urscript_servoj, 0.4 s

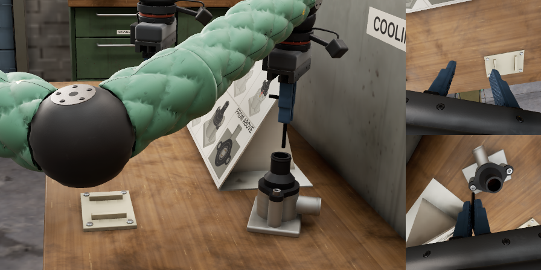R joints 89 54 -76 98 91 -103 -99, 803 -355 181, 0 0 -100, -61 -79 0, 6. L joints 108 8 -93 103 -73 86 67, 598 -220 203, 0 0 -100, -45 -89 0, 56. Torso joints 579. Base. Camera 367 -1386 543, 25 90 -34, 97 -26 4
servoj([1.5592, 0.9481, -1.3292, 1.7125, 1.5867, -1.7940, -1.7202]) # right
rq_move(242) # right
servoj([1.8792, 0.1480, -1.6157, 1.8053, -1.2803, 1.4972, 1.1764]) # left
rq_move(125) # left
set_torso([0.579])
set_base([0.000, 0.000, 0.0000])

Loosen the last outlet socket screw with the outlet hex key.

servoj([1.6149, 0.9661, -1.3421, 1.7075, 1.6208, -1.8220, -0.8502]) # right
rq_move(255) # right
servoj([1.8877, 0.1479, -1.6039, 1.7978, -1.2687, 1.5099, 1.1723]) # left
set_torso([0.568])
set_base([0.000, 0.000, -0.0001])
